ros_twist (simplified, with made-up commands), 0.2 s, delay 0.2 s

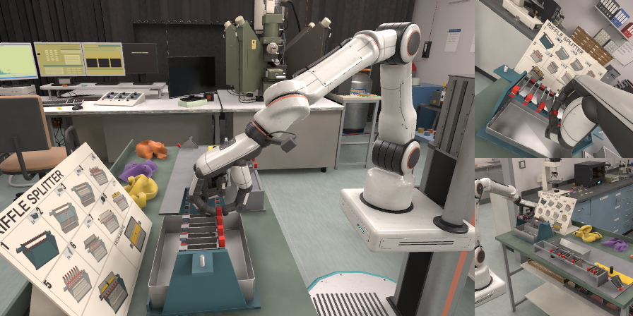R 632 318 145, 6 0 -100, 100 4 6, 1, tips 24 49 154, 26 80 157, 9 63 89, -14 60 80, -31 59 72. Base. Camera 610 928 509, -3 -94 -35, -100 3 1

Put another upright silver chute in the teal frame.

twist: {linear: {x: 0.000, y: 0.000, z: 0.000}, angular: {x: 0.00, y: 0.00, z: 0.00}}
gripper: {position: 0.013}
thumb: {thumb_x: -0.004, thumb_y: -0.022, thumb_z: 0.000}
index: {index_x: -0.010, index_y: 0.053, index_z: -0.006}
middle: {middle_x: 0.000, middle_y: -0.005, middle_z: 0.040}
ring: {ring_x: 0.001, ring_y: -0.005, ring_z: 0.026}
little: {little_x: -0.003, little_y: -0.003, little_z: 0.018}
cmd_vel: {linear: {x: 0.000, y: 0.000}, angular: {z: 0.00}}
